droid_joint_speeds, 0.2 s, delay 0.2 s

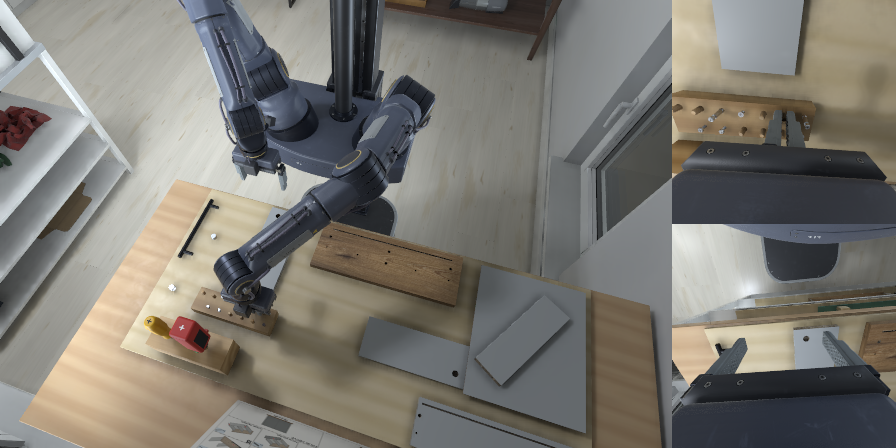R joints -31 19 -11 133 -25 38 41, 303 -130 120, 0 0 -100, 0 100 0, 110. L joints -11 79 29 41 -49 76 -143, 631 -21 54, 0 0 -100, 0 100 0, 6. Torso joints 559. Base. Camera 861 271 988, -48 -17 -86, -30 95 -2

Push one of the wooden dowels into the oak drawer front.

[0.00, 0.00, 0.00, 0.00, 0.00, 0.00, 0.00, 0.00, 0.10, -0.41, 0.01, 0.65, 0.04, -0.12, 0.23, 1.00, 0.000, 0.000, 0.000, 0.00]
